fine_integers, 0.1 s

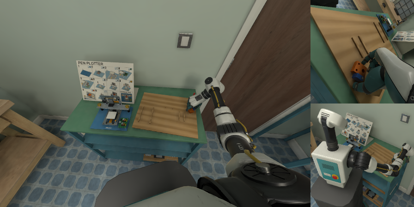R 476 -410 28, 15 1 -99, -4 100 1, 36, tips 15 12 125, 15 82 125, 7 43 74, -10 40 66, -22 39 59. Base. Head -15 48. Camera 82 -26 655, 62 -17 -76, -26 -97 0
47593,-41027,2785,-640,29897,130,3577,1488,1175,12473,1519,8156,12544,664,4347,7415,-988,4001,6598,-2160,3867,5934,0,0,0,-2604,8370

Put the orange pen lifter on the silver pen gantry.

47594,-41015,2797,-637,29897,126,1271,1593,2285,12387,1602,6813,12471,664,4346,7315,-988,4001,6498,-2147,3941,5910,-13,-9,-1,-2601,8370
